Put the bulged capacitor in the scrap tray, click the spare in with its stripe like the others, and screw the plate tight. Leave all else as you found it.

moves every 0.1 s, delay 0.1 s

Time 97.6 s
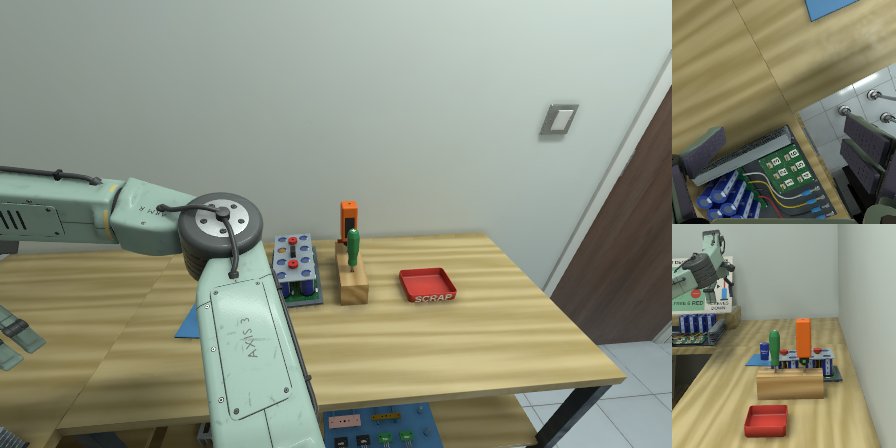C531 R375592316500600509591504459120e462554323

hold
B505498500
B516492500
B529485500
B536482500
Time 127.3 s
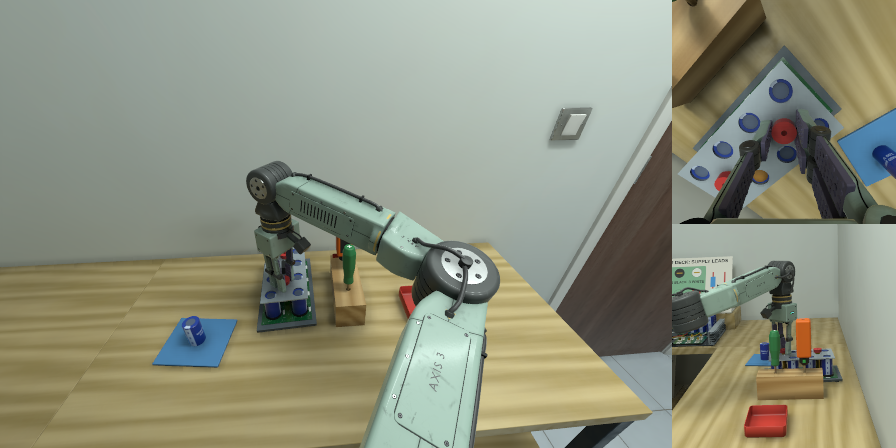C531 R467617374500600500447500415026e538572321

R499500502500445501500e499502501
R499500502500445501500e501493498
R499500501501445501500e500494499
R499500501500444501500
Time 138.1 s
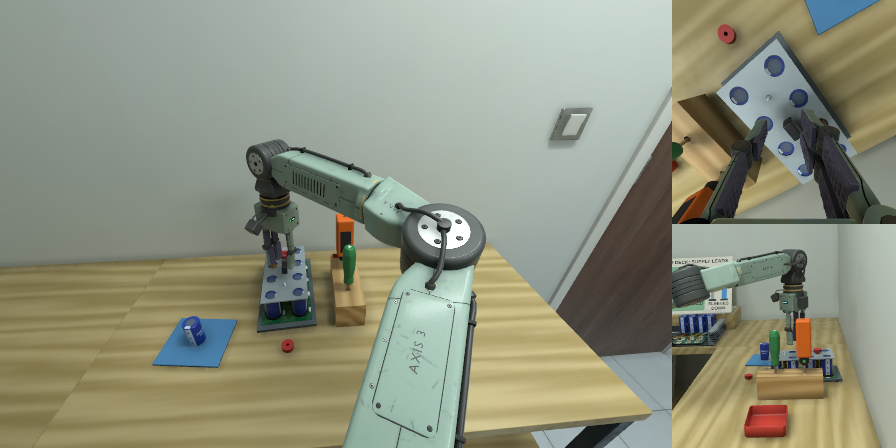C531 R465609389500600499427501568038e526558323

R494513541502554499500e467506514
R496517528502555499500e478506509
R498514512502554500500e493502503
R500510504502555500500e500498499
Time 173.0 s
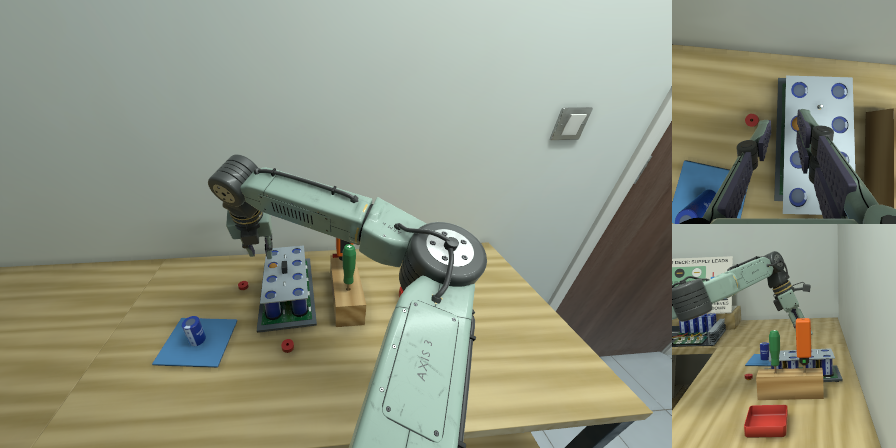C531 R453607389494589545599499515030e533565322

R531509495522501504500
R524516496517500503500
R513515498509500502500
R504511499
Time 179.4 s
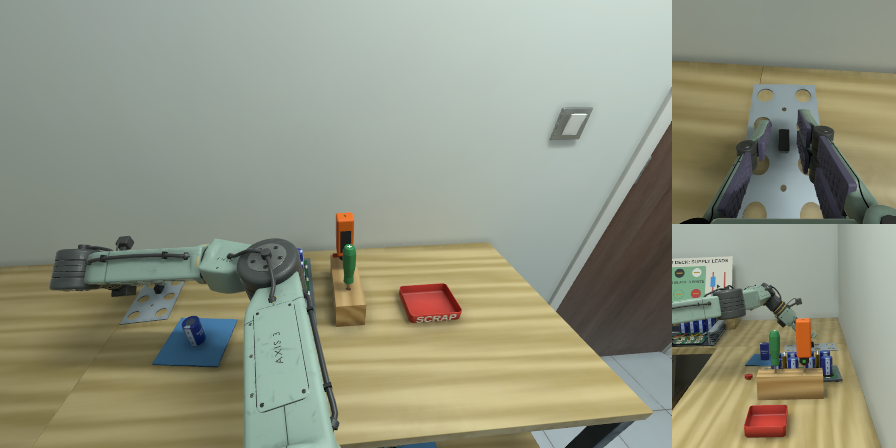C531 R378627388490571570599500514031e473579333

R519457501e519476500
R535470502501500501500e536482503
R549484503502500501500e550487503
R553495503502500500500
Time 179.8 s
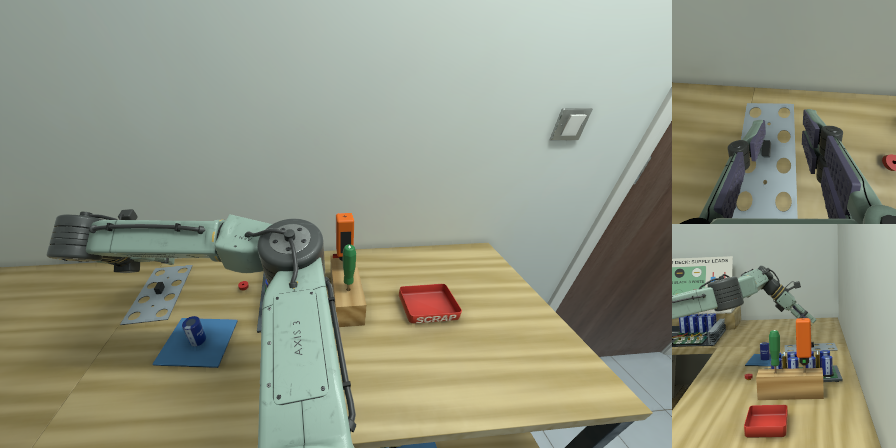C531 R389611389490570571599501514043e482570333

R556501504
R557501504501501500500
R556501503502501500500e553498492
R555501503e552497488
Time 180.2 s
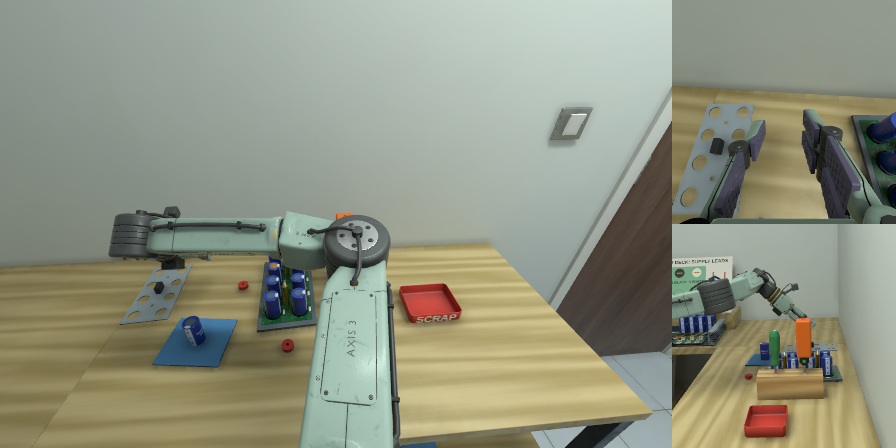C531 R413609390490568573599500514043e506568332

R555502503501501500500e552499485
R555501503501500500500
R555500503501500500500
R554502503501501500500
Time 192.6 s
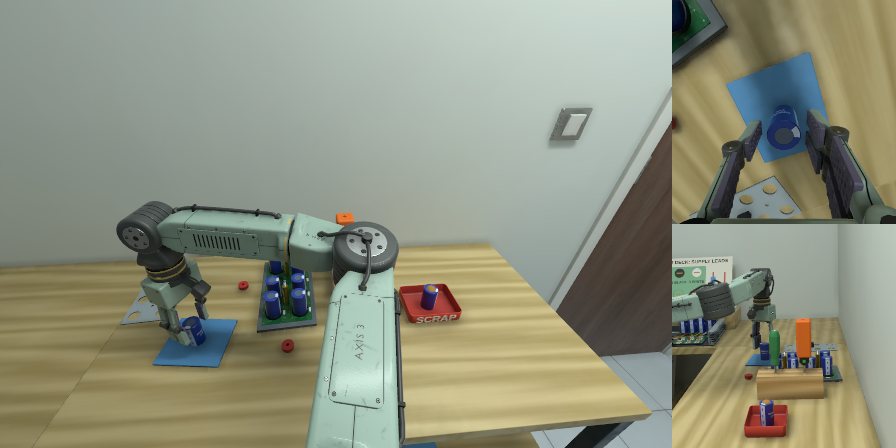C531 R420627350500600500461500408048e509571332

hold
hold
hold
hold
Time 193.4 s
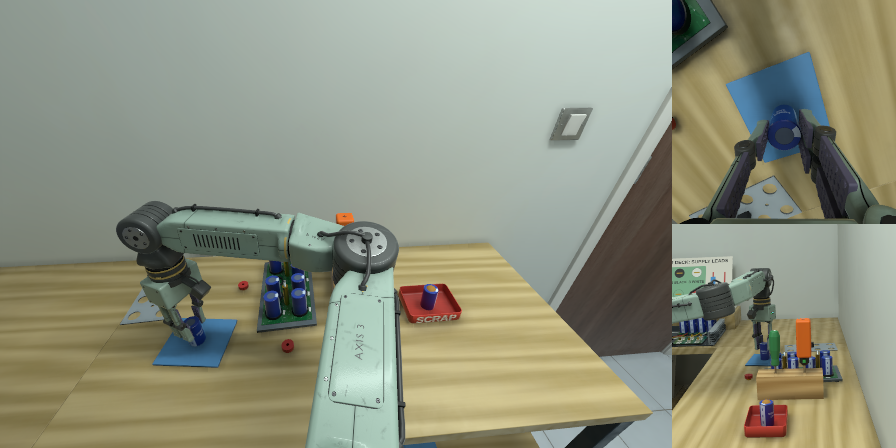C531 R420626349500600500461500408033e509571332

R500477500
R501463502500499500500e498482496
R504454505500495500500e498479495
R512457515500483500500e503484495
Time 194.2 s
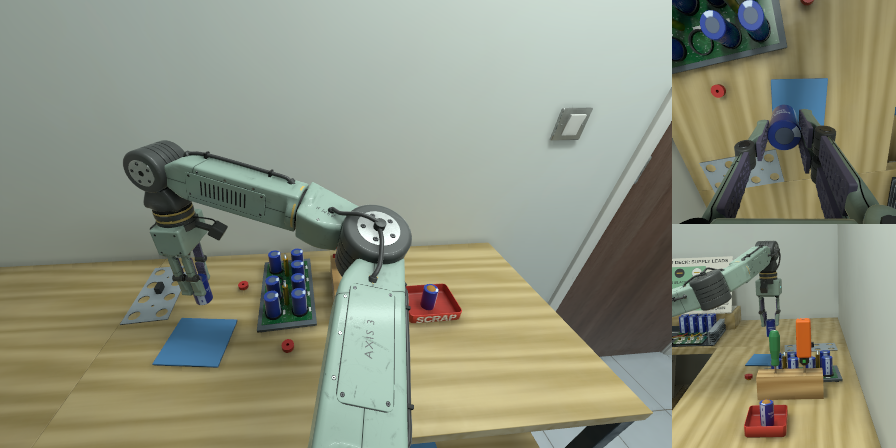C531 R429603360499600500500500400033e511563330

R533501541501454499500e510498497
R533500540501453500500e509504499
R533500541501453500500e507508500
R533500541501453500500e503507501
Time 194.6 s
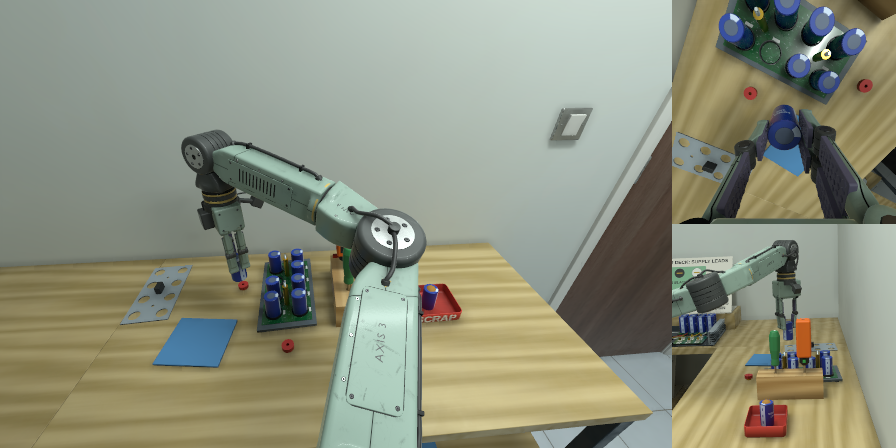C531 R443602377500600499564500423033e516564329

R531503538501456500500e501506501
R522517527501469500500e503512502
R511530514501484499500e505516502
R504530506501493499500e506514501
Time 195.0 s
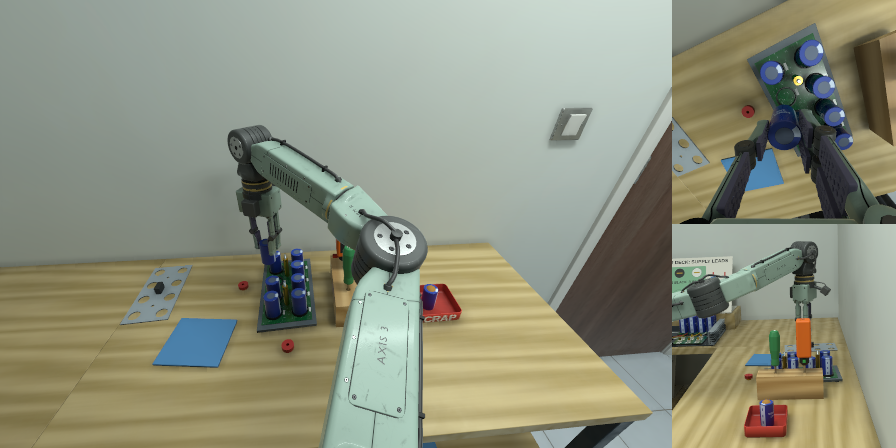C531 R456607392499600499597500474033e517570330

R501524501
R500520500
R500518500
R499511500
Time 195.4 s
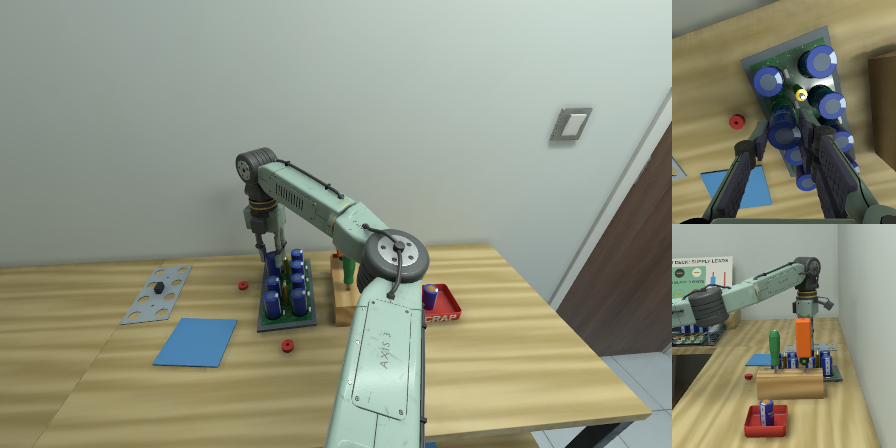C531 R457618393500600500598500478033e519575330

hold
hold
R500500500
R500501500
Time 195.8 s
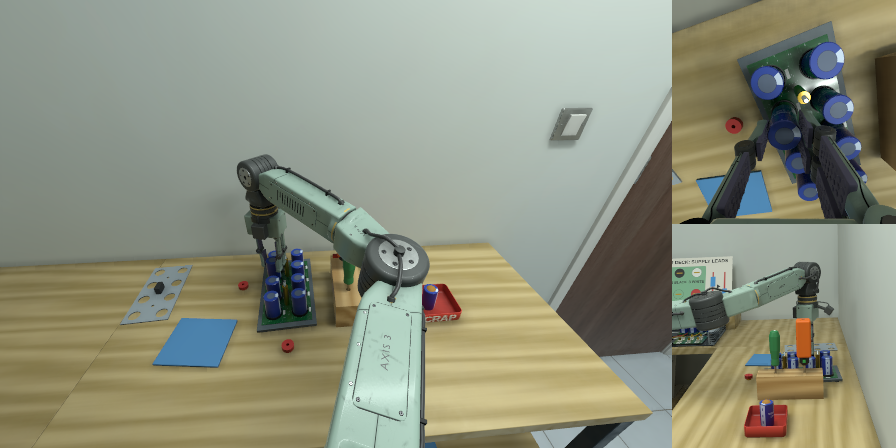C531 R457619393500600500598500478033e519575330

R500504500
R500507499
R500510499
R500511500
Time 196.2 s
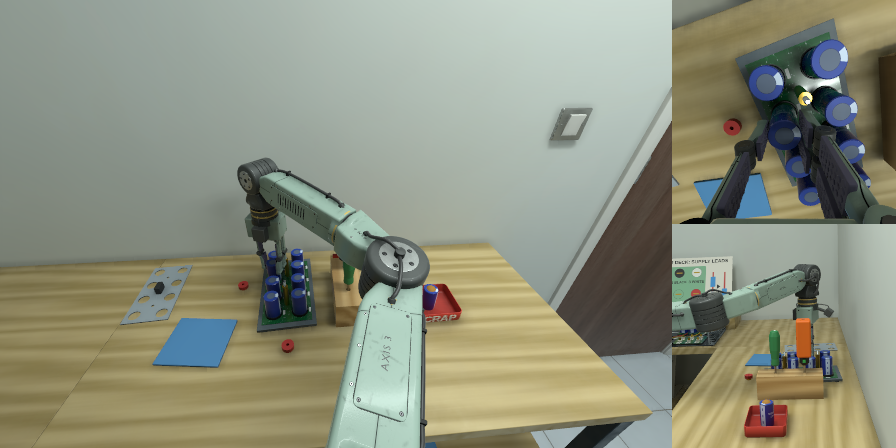C531 R457622393500600500598500478033e520577330

R500511500
R500509500
R500510500e501501500
R500512500
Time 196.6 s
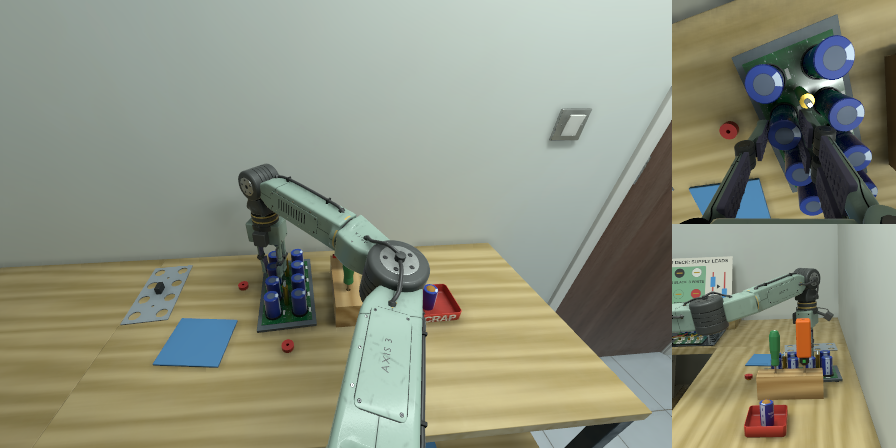C531 R457625393500600501598500478033e520579331

R500512501
hold
hold
R500506500
R500501500
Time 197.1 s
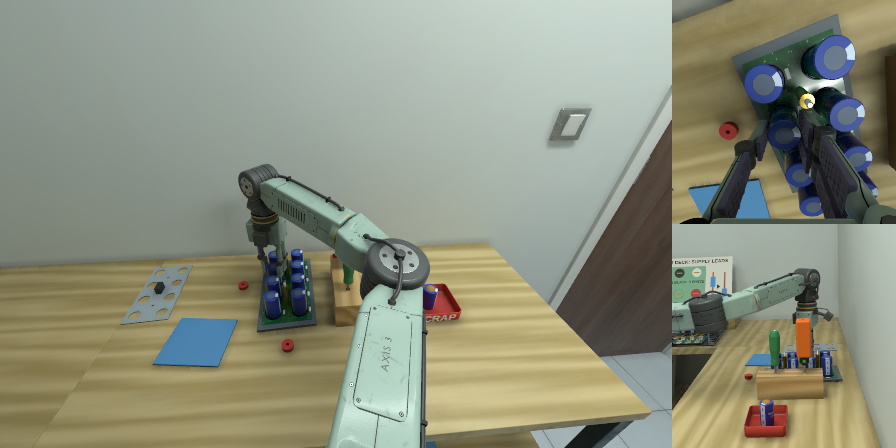C531 R457624394500600501598500478033e520578331

R500499500
hold
R500498500
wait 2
R500499500500500500510
R500500500
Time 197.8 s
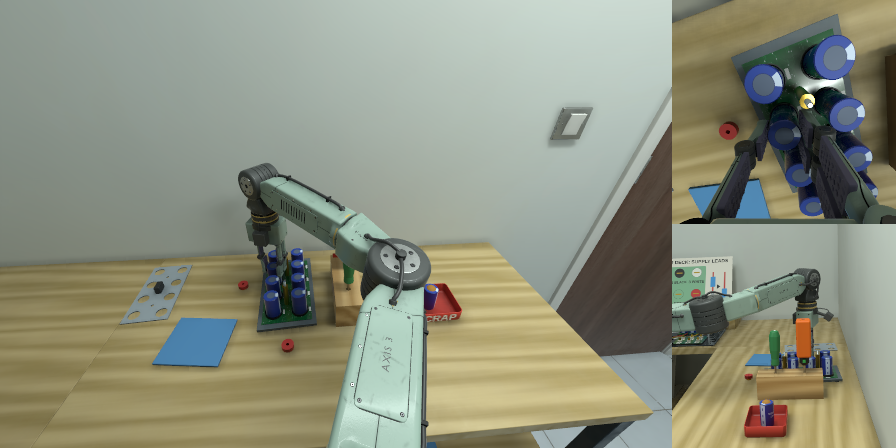C531 R457624393500600500598500478033e520577330

hold
R500499500
R500489500
R498477500500499500491
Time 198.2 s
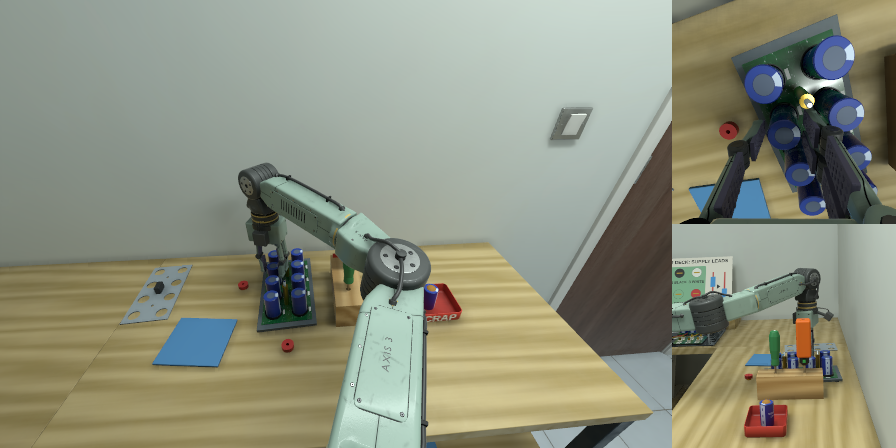C531 R457624393500600500598500478043e520577330

R488469499503498501500
R476469498507497501500e490482500
R461480497511495501500e485485502
R449493497514494501500e482492503
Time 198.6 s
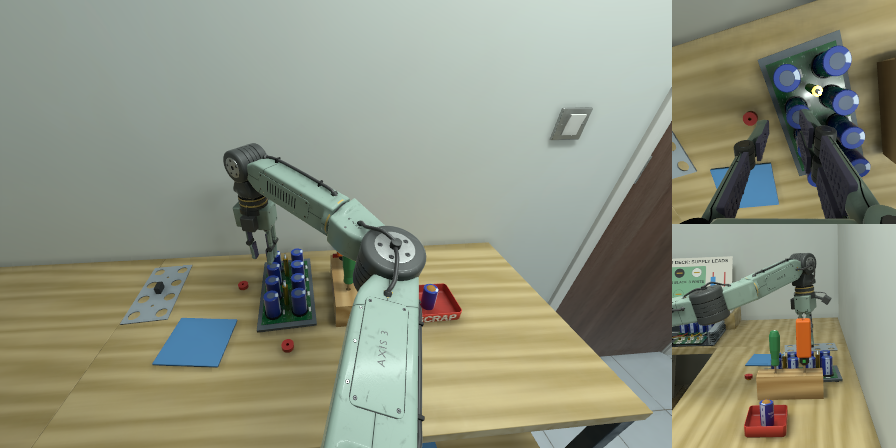C531 R449611393499600508598502482034e517572330

R446501497515493501500e480498504
R445500496516493501500e479497503
R445499495517493501500e476496503
R446499496516493501500e473496503
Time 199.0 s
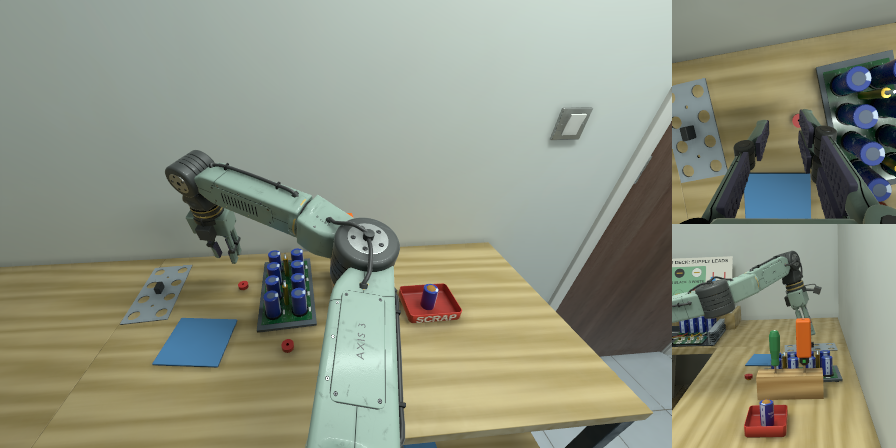C531 R426610391496595530600506493034e508569332

R444500496516493500500e468496502
R445500496517494500500e465496501
R444499496517494499500e462497499
R445499496517494499500e460498498
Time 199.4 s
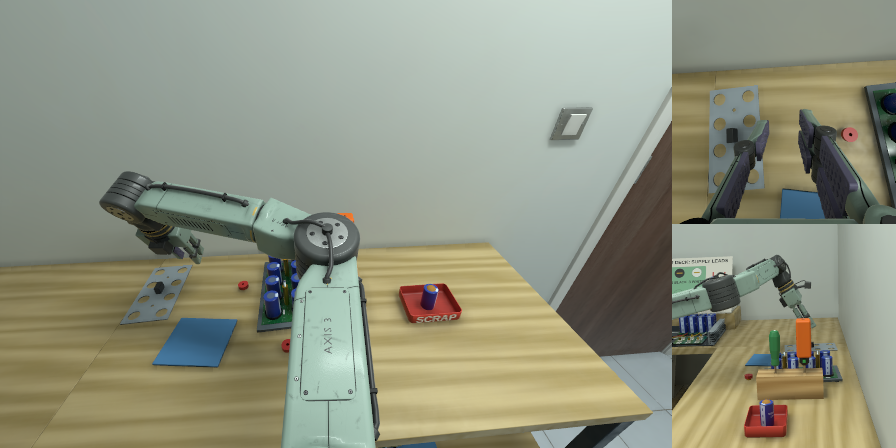C531 R402610390493586551600505504034e494567333

R446504496517494499500e459502497
R450512496515495499500e460507496
R468529498510497499500e474514498
R486542500505498499500e488519501
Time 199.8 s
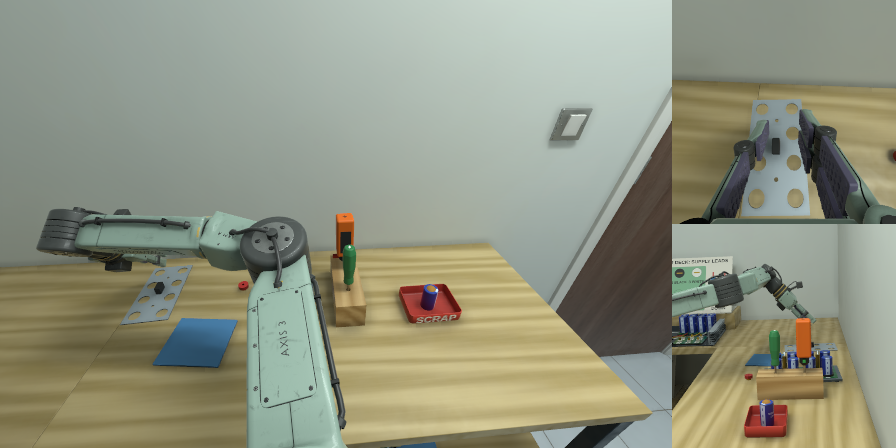C531 R380614388491573568599501513034e476568332

R497532501502499500500
R500512500
hold
hold
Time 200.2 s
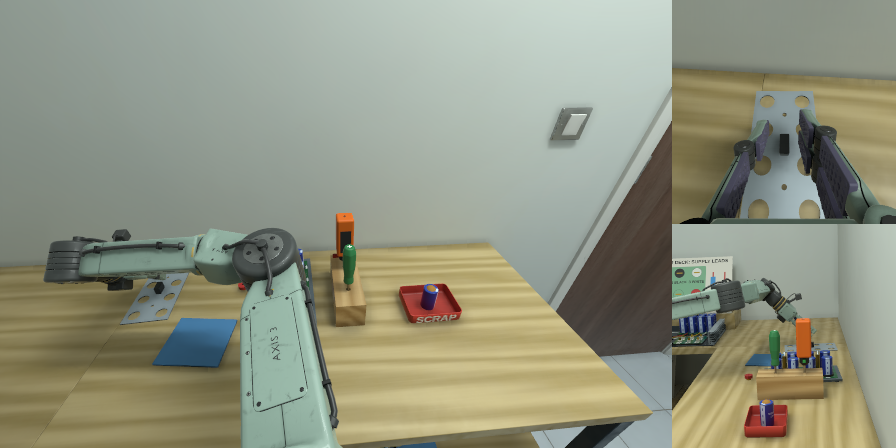C531 R378624388490571570599500514034e473573332

R501511500
R501521499
R500519499
R500512500
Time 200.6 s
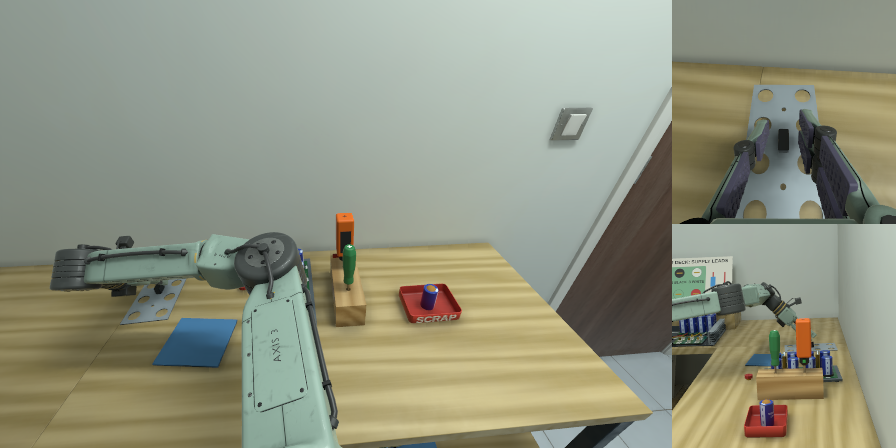C531 R378630388490571570599500514034e473576333

R500508500
R500508500
R500507500
R500505500
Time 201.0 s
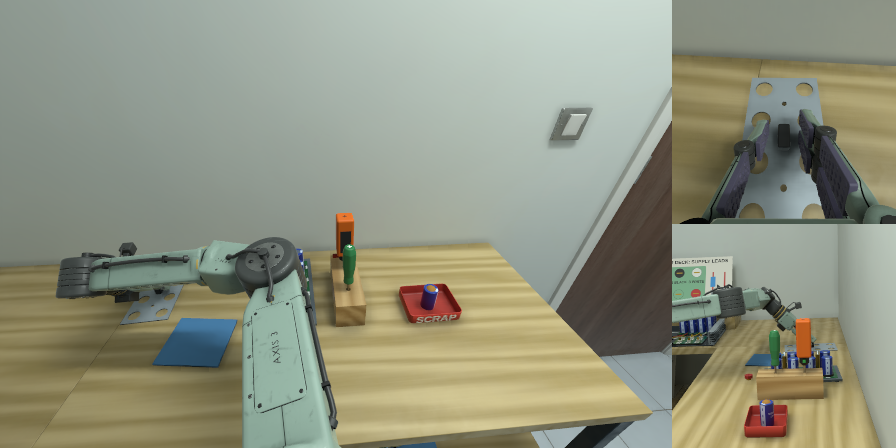C531 R378633388490571570599500514034e473578333

hold
hold
R500500500500500500472
hold
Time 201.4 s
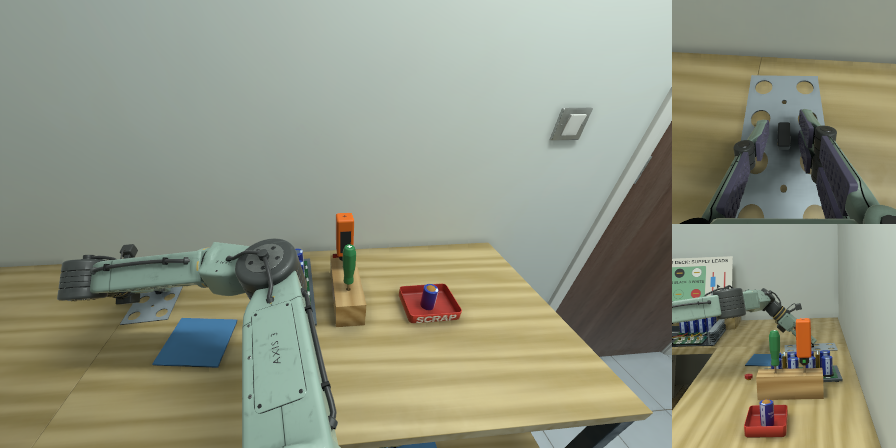C531 R378634388490571570599500514034e473579333

hold
hold
hold
hold
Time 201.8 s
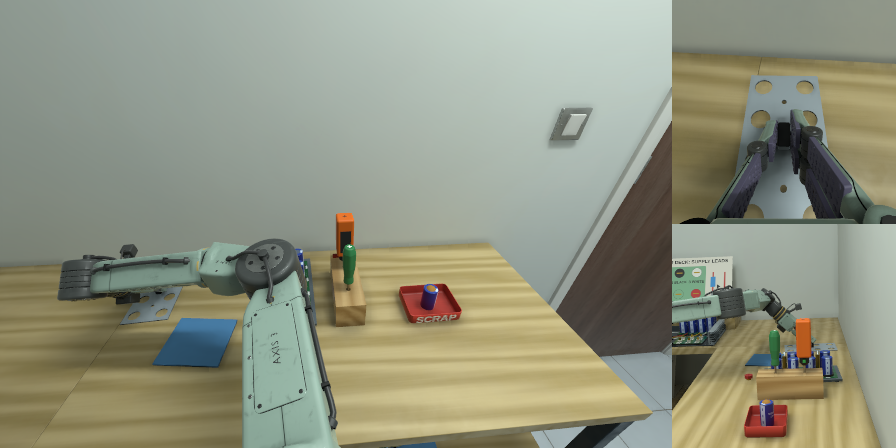C531 R378634388490571570599500514014e473579333

hold
hold
hold
R500499500
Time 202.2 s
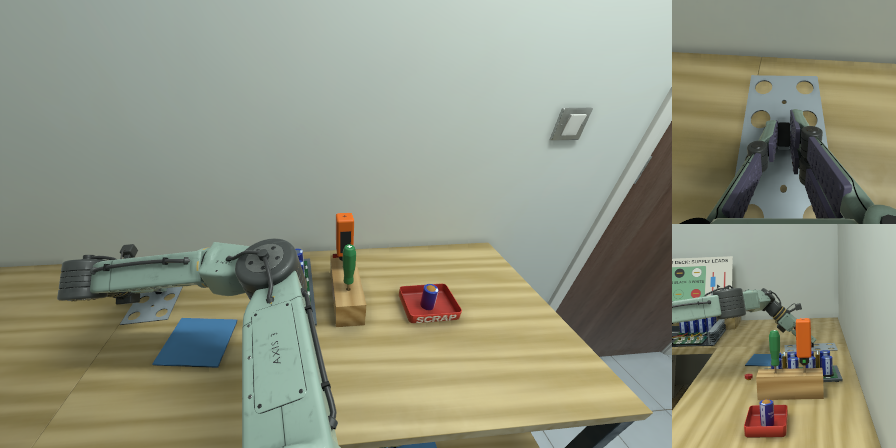C531 R378634388490571570599500514014e473579333

R500497500
R500488500
R500478500
R500464500e501479497
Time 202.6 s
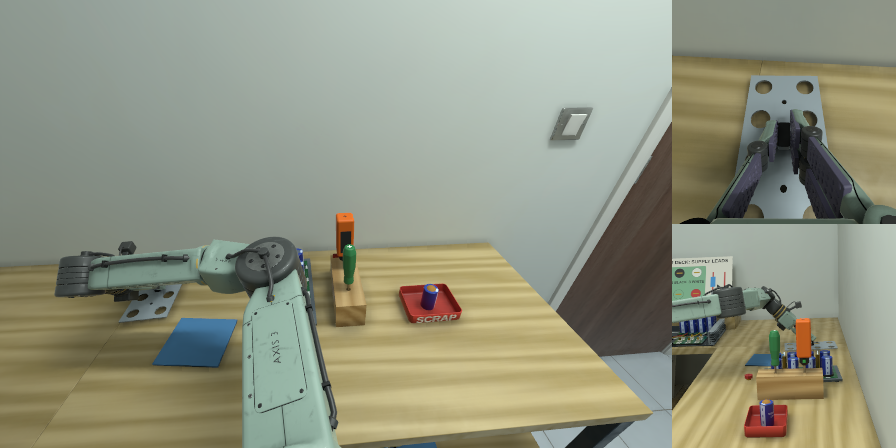C531 R378631388490571570599500514013e473578333

R501453500
R507449500
R515456500
R530473500
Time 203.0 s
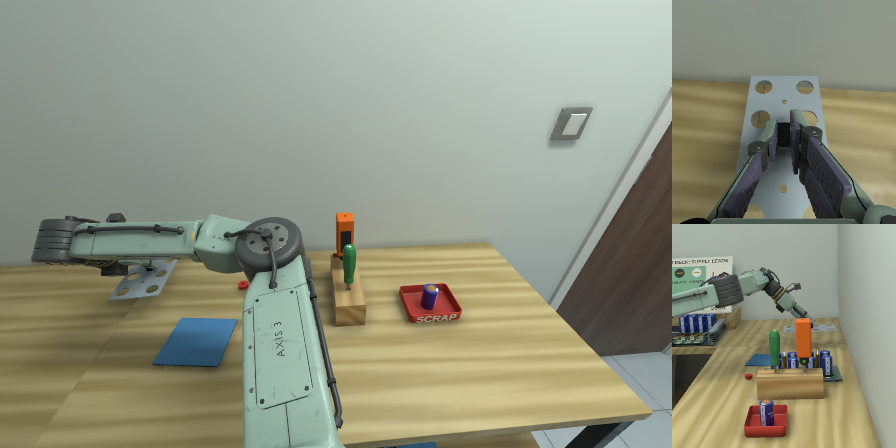C531 R381609388490571570599500514013e477566331

R544490500e543489503
R551498501e550490501
R551500500
R552501500
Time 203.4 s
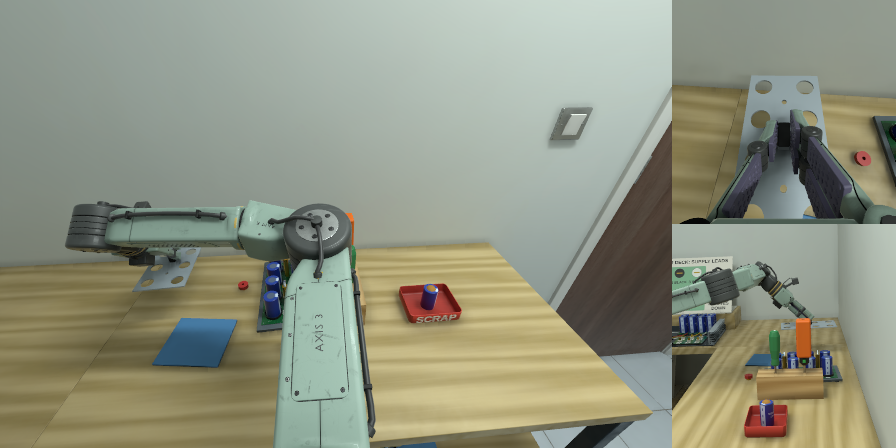C531 R402606388490570570599500514013e497562332

R554501500
R553501500e549497490
R553501500e548498487
R552500500e547499484
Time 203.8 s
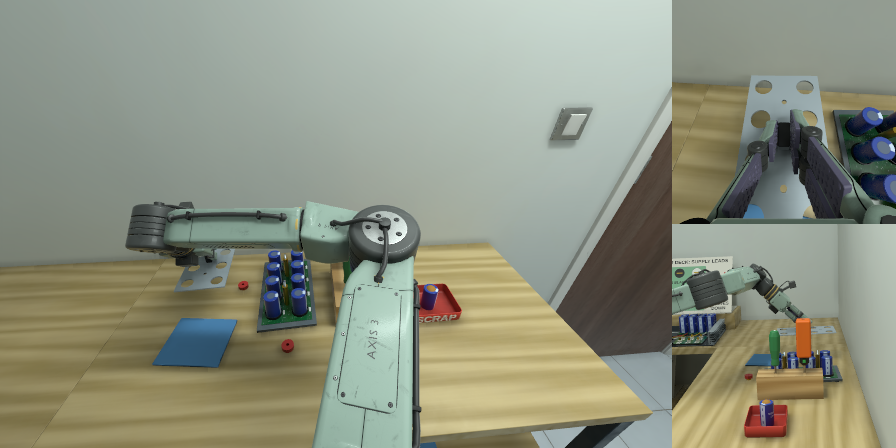C531 R422607387490570570599500514013e514562329

R553501500e547501481
R552501500500501500500e545502479
R552500500e544503476
R553500500e543503473
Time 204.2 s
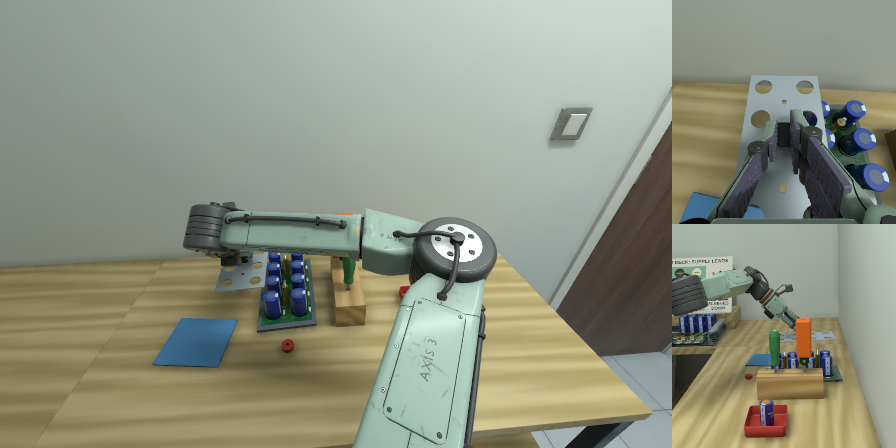C531 R445607387490570570599500513013e535562320

R550501500
R540507500
R526513500
R512510500
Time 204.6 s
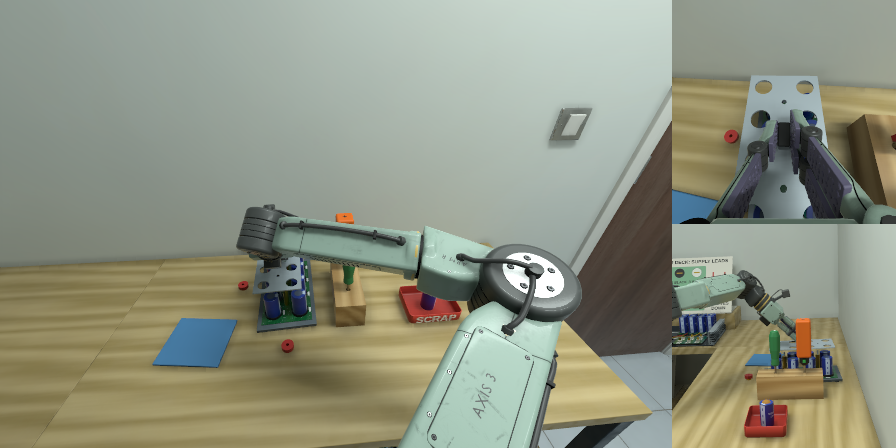C531 R464609387490570570599501513013e552565309

hold
R500500500
hold
hold
R501500499
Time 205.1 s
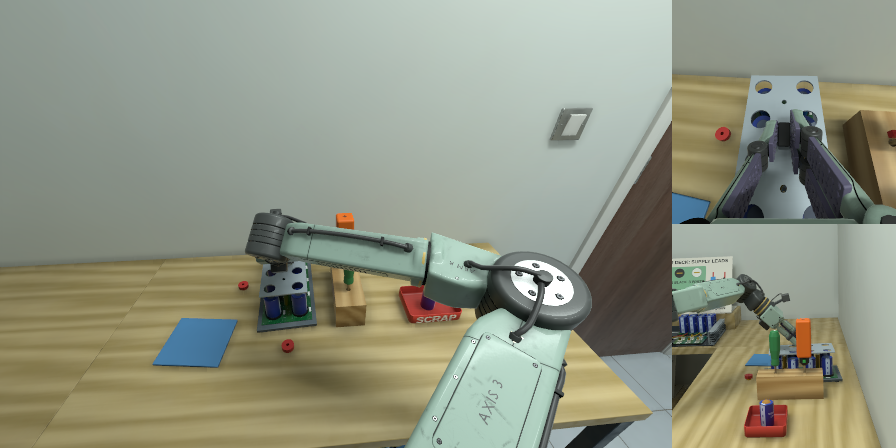C531 R466611387491570570599500513013e554567307

R501502499
R500506500
R500509500
hold
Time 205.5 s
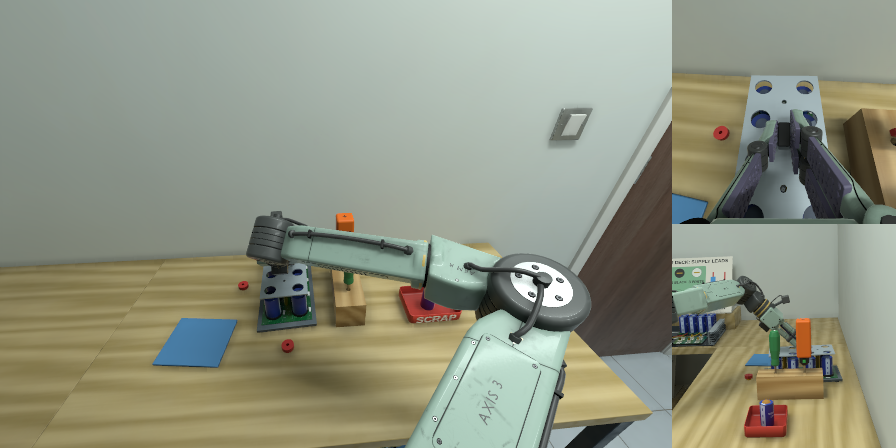C531 R466613387491570570599500513013e554567307

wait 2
R500500500
hold
R500503500
R500505500
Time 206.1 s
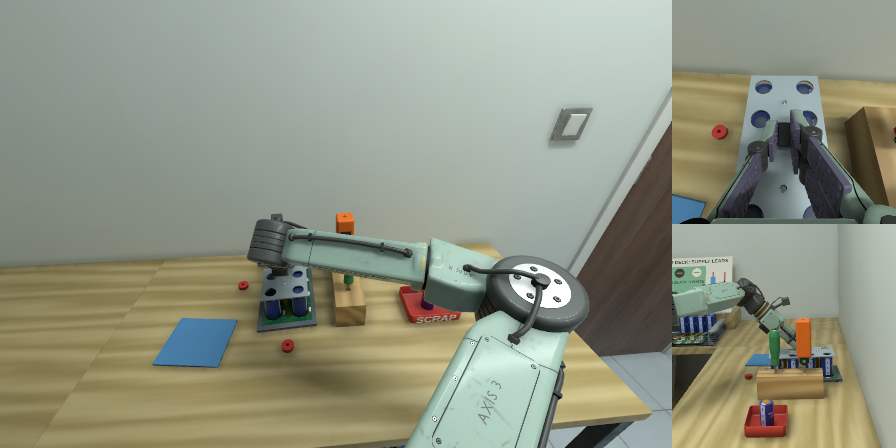C531 R466614386491570570599500513013e555568307

R500505500
R500503500500500500520
hold
hold
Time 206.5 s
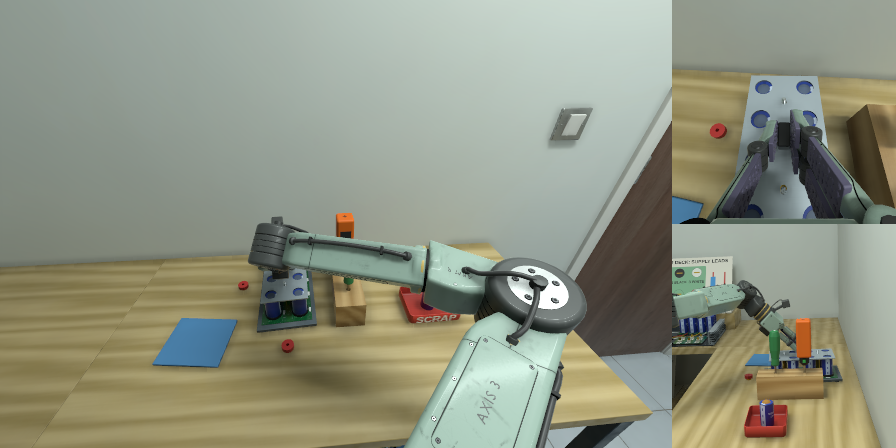C531 R466616387490570570599500513016e555569308

hold
hold
hold
hold
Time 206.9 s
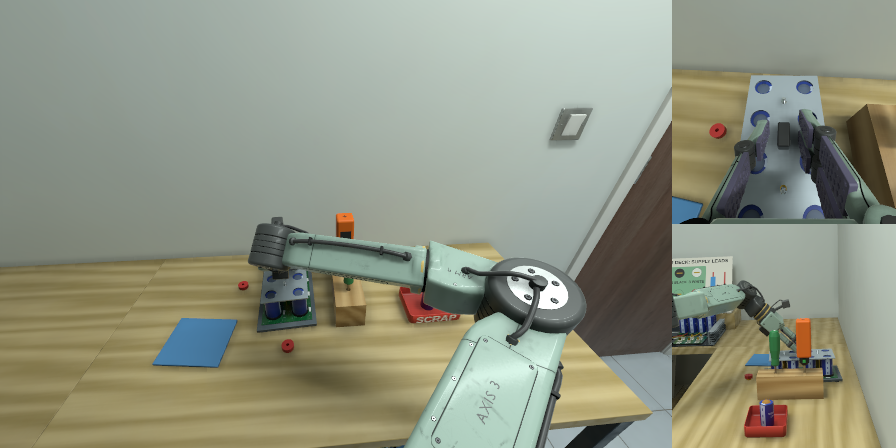C531 R466616387490570570599500513034e555569308

R500499500
R500497500
R500490500
R498484500498500500511
R489483502491503501500
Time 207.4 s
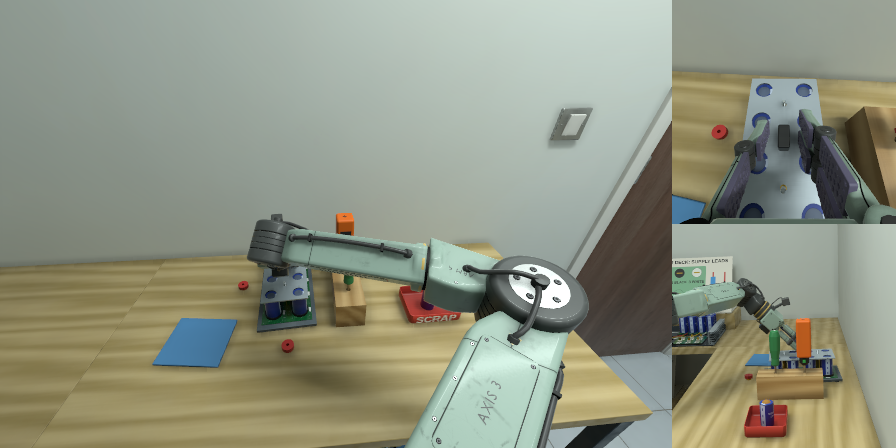C531 R466613386490571570599500513034e555569307

R478487504483507502500
R470493504478508503500e458487528
R466497504476509502500
R466500504476509501500
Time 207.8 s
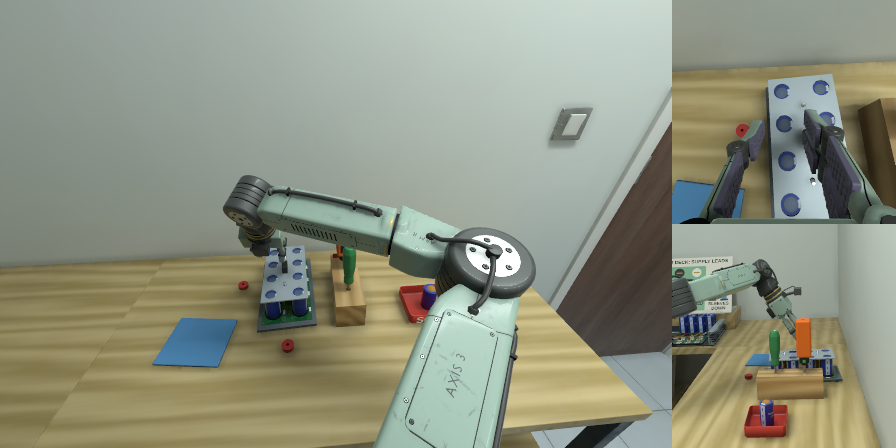C531 R456608388493586550600506503045e543563315

R467501504476509500500
R467502504476510500500
R468506504477510499500
R473520503482510498500e448511515
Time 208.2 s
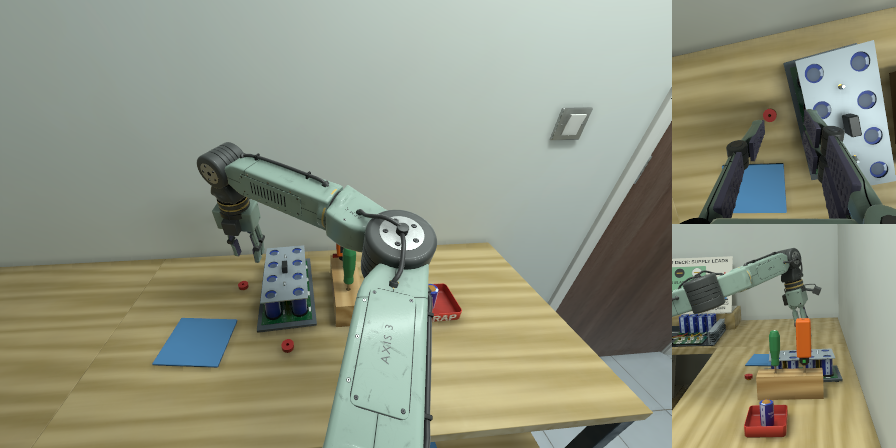C531 R441608390497599516599505486045e519563328

R482535502488510498500e466516510
R492544502494511499500e487521506
R498544501498510500500e500521504
R500528500501506501500
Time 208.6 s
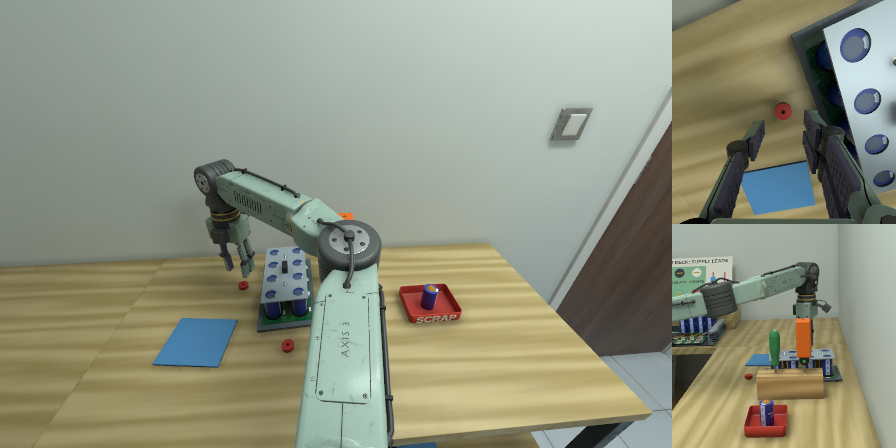C531 R435626391501600499595499469045e503573333

hold
R500500500
R501500501500500500500
hold
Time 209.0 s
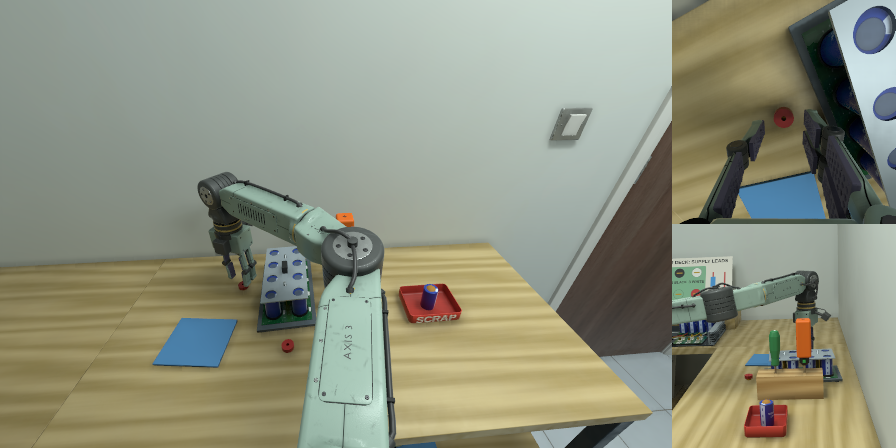C531 R434629391500600500595500467045e504574334

R500501500
R500509501
R500518502
R500519502
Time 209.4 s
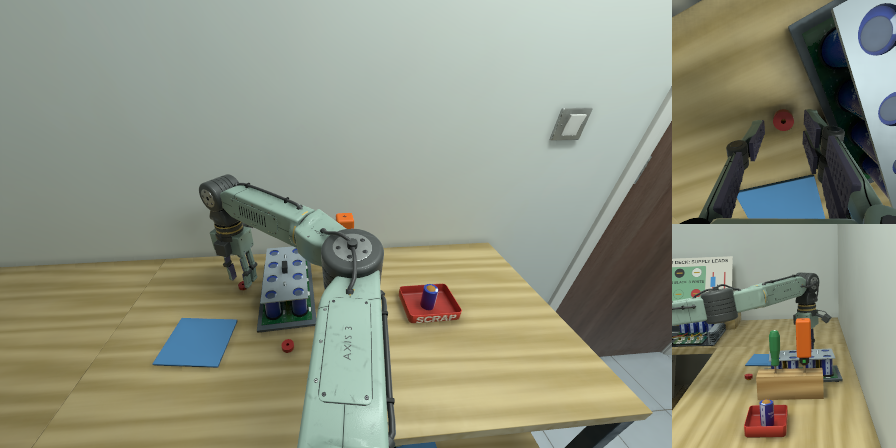C531 R435631391500600500595500467045e504575334

R500514501
R500508500
R500505500
hold
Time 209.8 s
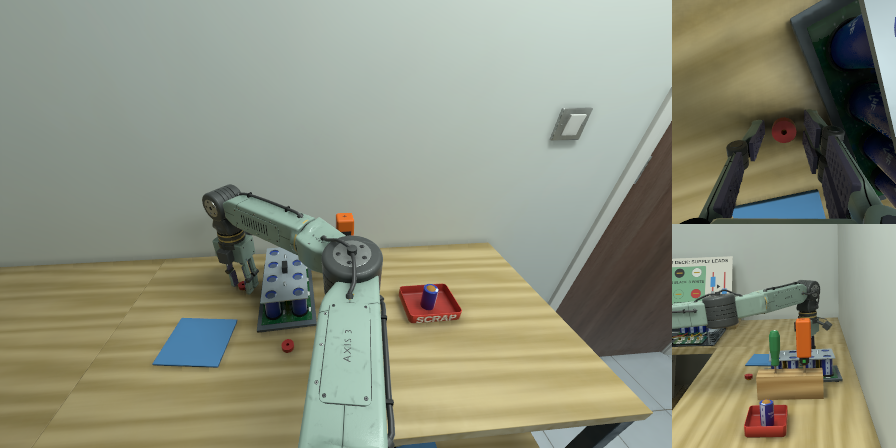C531 R435637392500600500595500467045e504578334

hold
R500500500500500500473
hold
hold
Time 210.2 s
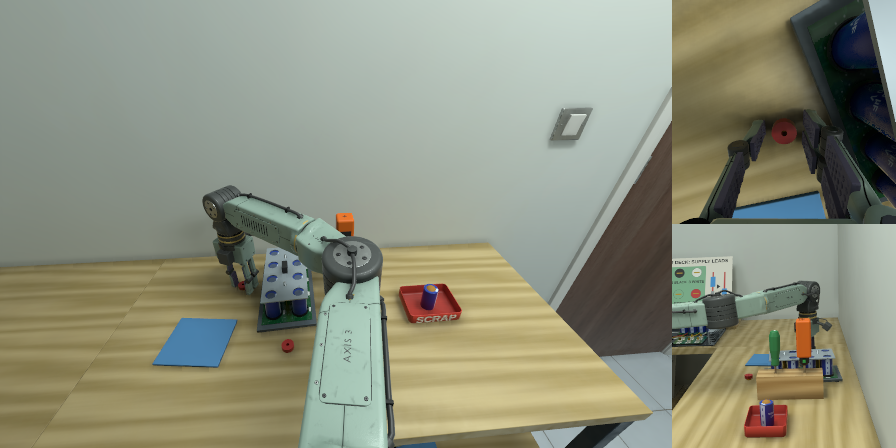C531 R435637392500600500595500467040e504579334

hold
hold
hold
hold
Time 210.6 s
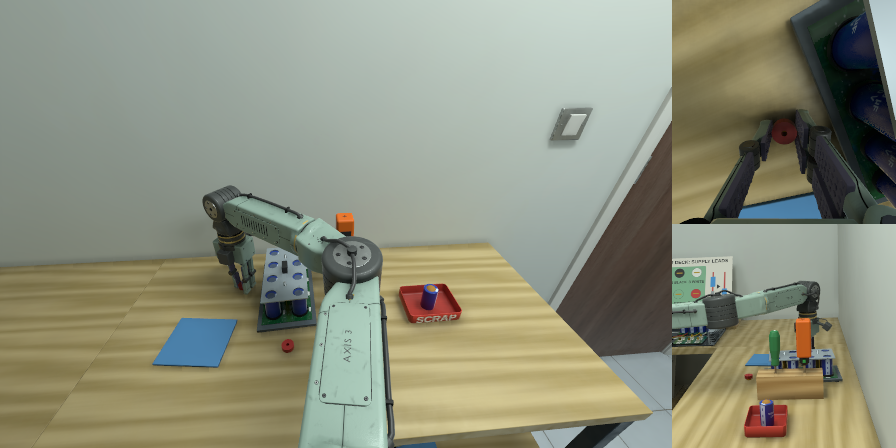C531 R435637392500600500595500467026e504579334

hold
hold
R500499500
R500496500500499500500
R500487500500493500500
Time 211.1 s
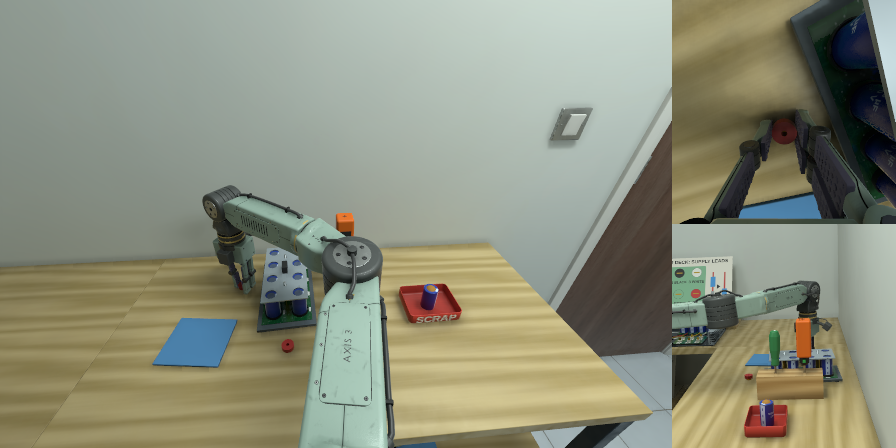C531 R435637392500600500595500468026e504579334

R500476500500486500500e497485499
R500463500500482500500
R501453500500482500500
R507451502500482500500
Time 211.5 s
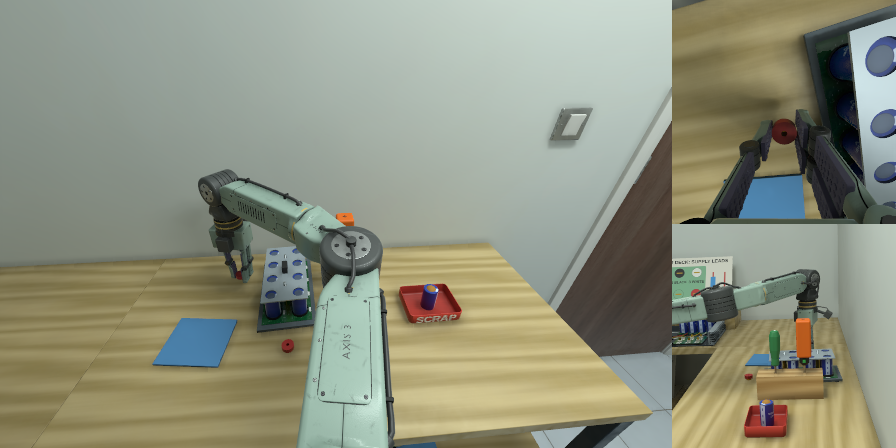C531 R435624392500600500599500488026e504574333

R515458505500482499500e501479495
R529474510500482500500e513487495
R543490515500483500500e522496496
R550499517499483500500e525501496
